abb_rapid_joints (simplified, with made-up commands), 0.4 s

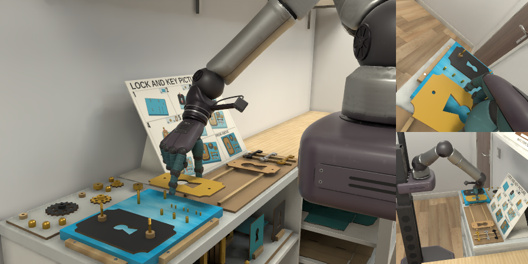R joints 56 64 44 99 -8 46 -109, 457 -61 60, 0 1 -100, 0 100 1, 61, tips 15 -5 124, 15 97 125, 6 45 63, -11 42 56, -22 42 51. Torso joints 790. Base. Camera 7 582 346, 53 -82 -22, -84 -55 0
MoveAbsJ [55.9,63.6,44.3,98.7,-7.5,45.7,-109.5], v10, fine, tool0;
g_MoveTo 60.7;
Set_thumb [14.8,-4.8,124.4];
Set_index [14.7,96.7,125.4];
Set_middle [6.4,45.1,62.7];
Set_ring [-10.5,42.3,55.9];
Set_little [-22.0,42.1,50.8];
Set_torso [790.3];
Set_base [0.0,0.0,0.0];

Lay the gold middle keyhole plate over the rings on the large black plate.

MoveAbsJ [41.8,61.0,46.6,104.5,-4.5,33.5,-97.5], v300, fine, tool0;
g_MoveTo 45.6;
Set_thumb [15.8,15.1,126.2];
Set_index [15.4,77.1,127.2];
Set_middle [6.4,44.3,63.2];
Set_ring [-10.7,42.6,55.6];
Set_little [-21.3,41.3,51.4];
